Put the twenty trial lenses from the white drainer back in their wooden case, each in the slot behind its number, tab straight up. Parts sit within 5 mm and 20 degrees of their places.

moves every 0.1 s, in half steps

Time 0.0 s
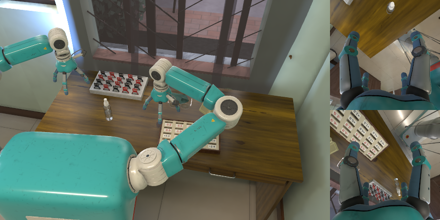C548 R493734463500600500400500509126t500427623i572500623m500572623r428500623e549691419 L394718491500600500600500492126t500573623i573500623m500427623r427500623e330677458

R500498498 L500498498
Li502500499r498500499
Li508500496r492500496
Li514500492r486500492
L500496498i519500488r481500488
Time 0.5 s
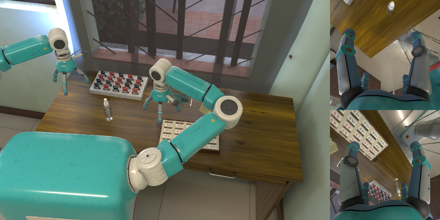C548 R492734463500600500400500509126t500427623i572500623m500572623r428500623e549691419 L394718491500600500600500492126t500573623i582500618m500427623r418500618e330677458

Li514500491r486500491
Li511500492r489500492
Li505500496r495500496
Li503500497r497500497
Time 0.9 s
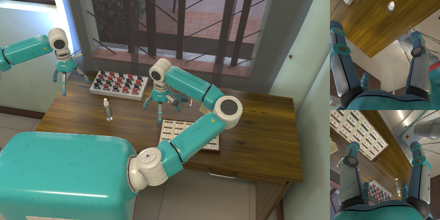C548 R492734463500600500400500509126t500427623i572500623m500572623r428500623e549691419 L394718491500600500600500492126t500573623i595500609m500427623r405500609e330677458

hold
B500500498
B500500491
B500500481
Li500500501r500500501 B500500471
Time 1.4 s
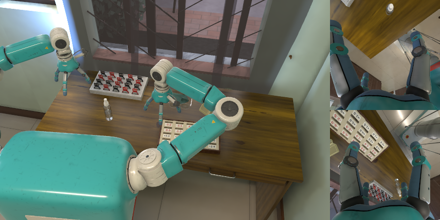C548 R494734461500600500401500511126t500427623i572500623m500572623r428500623e550691416 L396718492500600500599500490126t500573623i596500608m500427623r404500608e332677460

R501496496 L503496495 B500499464
R502496498 Li500500501r500500501 B500497457
R502498500 B500496450
B500494443
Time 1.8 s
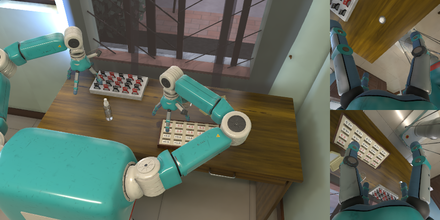C548 R504733451500600500403500524126t500427623i572500623m500572623r428500623e553691399 L411718493500600500597500477126t500573623i596500609m500427623r404500609e343677471

L502498500i501500499r499500499 B500493437
R502498498 B500490433
B500488428
B501486426
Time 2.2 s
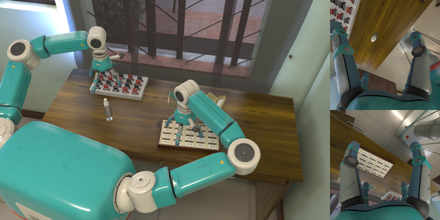C548 R517734431500600500410500543126t500427623i572500623m500572623r428500623e554691371 L434718492500600500591500458126t500573623i595500610m500427623r405500610e363677484

L500498500 B501483423
B501480424
B502477423
L500498500 B503475420
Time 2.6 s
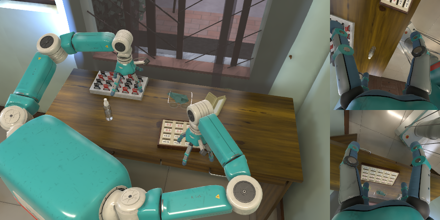C548 R525733407500600500422500563126t500427623i572500623m500572623r428500623e548691339 L459718485501600500578500438126t500573623i595500610m500427623r405500610e389677494

B505472424
B505469433
B505467444
B504464449
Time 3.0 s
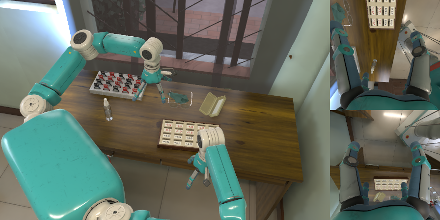C548 R530734381500600500440500580126t500427623i572500623m500572623r428500623e535691309 L486718473500600500561500420126t500573623i595500610m500427623r405500610e419677499

B503462452
B503460458
B503458462
B502456473
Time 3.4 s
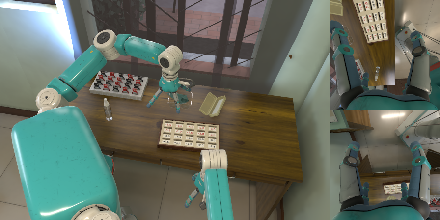C548 R530733364500600500454500589126t500427623i572500623m500572623r428500623e522691291 L501718462501600500547500412126t500573623i595500610m500427623r405500610e442677498

L500498500 B502454486
R497496503 B501453485
L495496497 B500452493
B500451503
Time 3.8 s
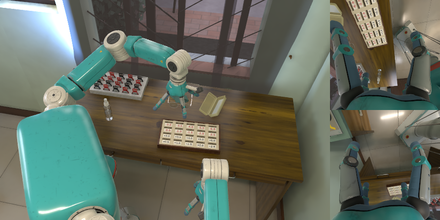C548 R530734356500600500460500592126t500427623i572500623m500572623r428500623e518691286 L508718456500600500540500409126t500573623i595500610m500427623r405500610e449677497

R497496503
hold
hold
hold
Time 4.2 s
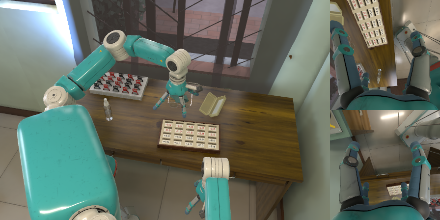C548 R530734357500600500460500592126t500427623i572500623m500572623r428500623e518691287 L507718457500600500541500409126t500573623i595500610m500427623r405500610e448677498

hold
hold
R500498500
hold
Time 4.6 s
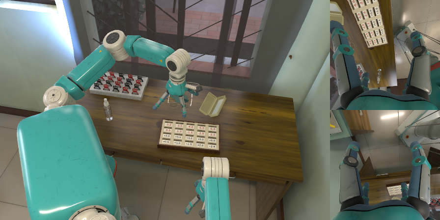C548 R530734357500600500460500592126t500427623i572500623m500572623r428500623e518691287 L507718457500600500541500409126t500573623i595500610m500427623r405500610e448677498

hold
B500500500
B507500506
B521500515
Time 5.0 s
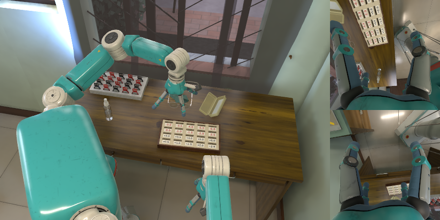C548 R531733358500600500460500591126t500427623i572500623m500572623r428500623e520691288 L508717458501600500541499409126t500573623i595500610m500427623r405500610e449677498

B535501529
R507502505 L507502505 B543504554
L501502512 B543504555
R496496501 B536506541
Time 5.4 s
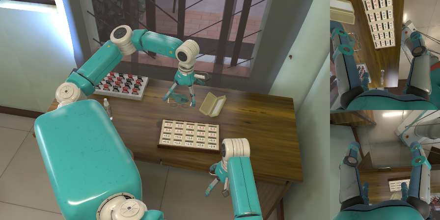C548 R549734377500600500451500587126t500427623i572500623m500572623r428500623e545691305 L517718474500600500550500413126t500573623i595500610m500427623r405500610e454677508

B523507519
hold
R492494492 L492494494
L496494493
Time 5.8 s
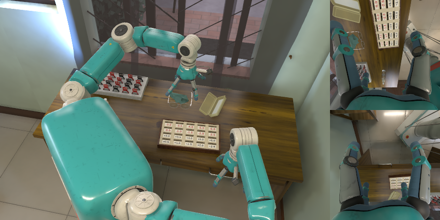C548 R554734383500600500448500586126t500427623i572500623m500572623r428500623e552691311 L519718479500600500553500415126t500573623i595500610m500427623r405500610e455677511

R500498500
hold
hold
hold
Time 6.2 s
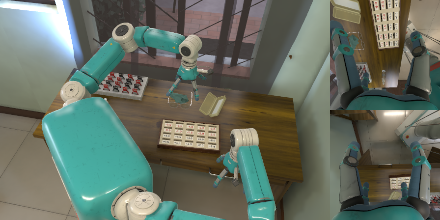C548 R555734382500600500448500586126t500427623i572500623m500572623r428500623e552691311 L519718479500600500552500415126t500573623i595500610m500427623r405500610e455677511

hold
hold
hold
R498500498 L498500498 B500500500
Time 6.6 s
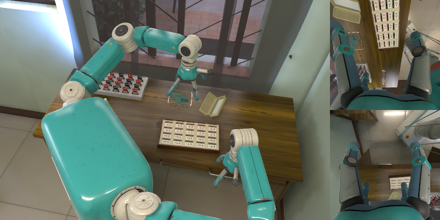C548 R555734383500600500448500586126t500427623i572500623m500572623r428500623e552691311 L519718479500600500552500415126t500573623i595500610m500427623r405500610e455677511

R498512498e507534503 L498512498e505526503
R498530500e510564506 L500530500e508552506
R502546500e512576506 L500544500e510566508
R500550500e509574504 L500550500e508566508
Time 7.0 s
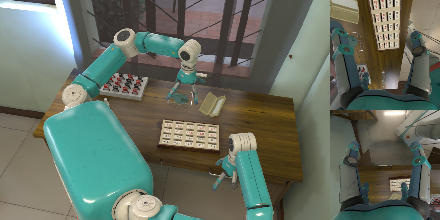C548 R555740383500600500448500586126t500427623i572500623m500572623r428500623e554702312 L519725479500600500552500415126t500573623i595500610m500427623r405500610e457687512

R498548498e509570504 L498548498500500500500e508562508
R498540498e507560505 L498540498e508554506
R500530498e505548505 L500530498e505544505
R498530498e505548505 L498530498e505544505
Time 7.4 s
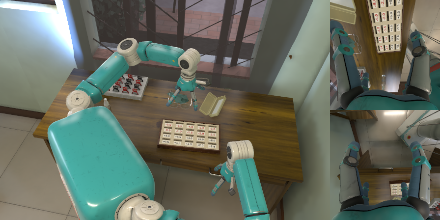C548 R555750383500600500448500586126t500427623i572500623m500572623r428500623e555715313 L520734479500600500553500415126t500573623i595500610m500427623r405500610e458699514

R498530498e507552505 L498530498e505544505
R498522498e508550506 L498522498e507542503
Re506532507 L498504498e504526501
Le502506500
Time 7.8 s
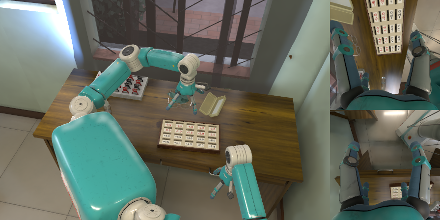C548 R555755382500600500448500586126t500427623i572500623m500572623r428500623e557725314 L519740479500600500552500415126t500573623i595500610m500427623r405500610e460707514

hold
hold
hold
L493500506t500495500m500505500
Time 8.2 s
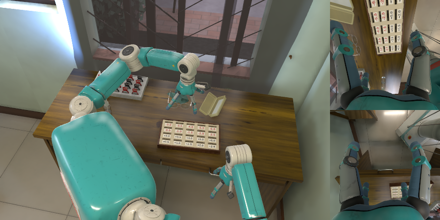C548 R555755382500600500448500586126t500427623i572500623m500572623r428500623e557724314 L519739479500600500552500415126t500573623i595500610m500427623r405500610e460706514

L484498512t500488500m500512500e482494512
L472496523500504500500t500488500m500512500e466484520
L461496536500506500500t500490500m500511500e451478528
L446498549500508500500t500493500m500511500e434480535
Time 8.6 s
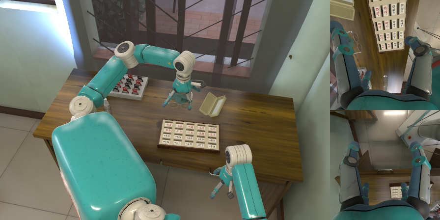C548 R555755382500600500448500586126t500427623i572500623m500572623r428500623e557724314 L514739484500600500550500414106t500559623i595500610m500440623r405500610e453704518

L432496561500512500500t500495500m500511500
L422498565500514500500t500495500m500511500
L417498568500516500500t500494500m500511500
L413498567500518500500t500493500m500511500
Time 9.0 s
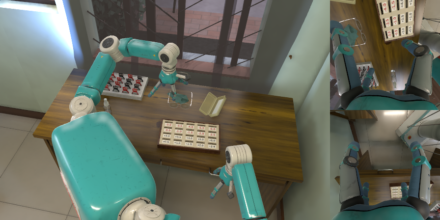C548 R555755382500600500448500586126t500427623i572500623m500572623r428500623e557724314 L498739498501600500541500409086t500552624i595500610m500453624r405500610e434703528

L410498566500518500500t500492500m500511500
L407500562500518502500t500492500m500512500
L407502560500518502500t500492500m500512500
L407504558500518500500t500491500m500513500
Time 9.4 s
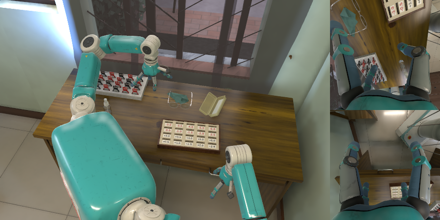C548 R555755382500600500448500586126t500427623i572500623m500572623r428500623e557724314 L481740510500600500530500405066t500544624i595500610m500465624r405500610e411705532

L406508554500520500500t500488500m500513500
L405512550500520500500t500487499m500513499
L404518548500520500500t500487499m500507499
L402522547500518500500t500487500m500506500
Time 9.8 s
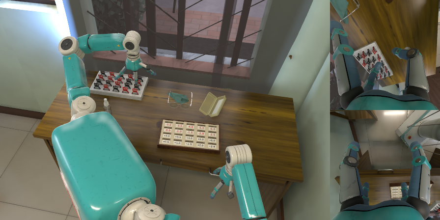C548 R555755382500600500448500586126t500427623i572500623m500572623r428500623e557724314 L458743524501600500514500401034t500528623i595500610m500480623r405500610e387705528

L402524545500518502500t500488500m500504500
L401526541500520502500t500499500i501500499m500504499r499500499
L402528537500520500500t500496498i499500500m500511496r501500500e416486439
L399526535500518500500t500498499i501500499m500502499r499500499
